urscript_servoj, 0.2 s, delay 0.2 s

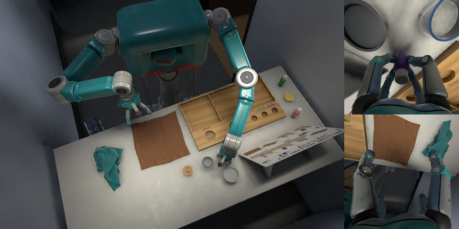R joints 81 59 -50 119 -76 105 14, 371 -201 360, 1 1 -100, -43 -90 -1, 126, tips 0 -73 123, 72 0 123, 0 72 123, -72 0 123. L joints 72 25 -83 44 -91 71 -57, 585 199 59, 0 0 -100, 0 -100 0, 27, tips 0 20 123, 20 0 123, 0 -20 123, -21 0 123. Torso joints 539. Base. Camera 922 -73 1355, -44 3 -90, 19 98 -6
servoj([1.4100, 1.0330, -0.8812, 2.0718, -1.3279, 1.8328, 0.2445]) # right
rq_move(0) # right
set_thumb([0.000, -0.073, 0.123]) # right
set_index([0.072, 0.000, 0.123]) # right
set_middle([0.000, 0.072, 0.123]) # right
set_ring([-0.072, 0.000, 0.123]) # right
servoj([1.2637, 0.4441, -1.4458, 0.7743, -1.5949, 1.2320, -0.9977]) # left
rq_move(200) # left
set_thumb([0.000, 0.020, 0.123]) # left
set_index([0.020, 0.000, 0.123]) # left
set_middle([0.000, -0.020, 0.123]) # left
set_ring([-0.021, 0.000, 0.123]) # left
set_torso([0.539])
set_base([0.000, 0.000, 0.0000])

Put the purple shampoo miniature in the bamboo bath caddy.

servoj([1.4102, 1.0330, -0.8812, 2.0726, -1.3276, 1.8328, 0.2453]) # right
servoj([1.2742, 0.4655, -1.4445, 0.8117, -1.5936, 1.2434, -0.9798]) # left
rq_move(230) # left
set_thumb([0.000, 0.007, 0.117]) # left
set_index([0.002, 0.000, 0.115]) # left
set_middle([0.000, -0.002, 0.115]) # left
set_ring([-0.002, 0.000, 0.114]) # left
set_base([0.000, 0.000, 0.0001])
